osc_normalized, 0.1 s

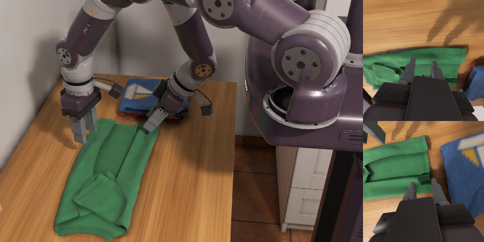R 378 -94 836, 57 -2 -82, -5 -100 -1, 40. L 523 3 860, 1 0 -100, -28 -96 0, 40. Base. Camera 196 883 1555, 9 -80 -59, -99 -11 0

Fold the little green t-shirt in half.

[0.006, 0.000, -0.012, -0.008, 0.010, 0.019, 0.15, 0.001, 0.019, -0.003, -0.001, 0.000, 0.006, 0.16, 0.000, 0.000, 0.000]
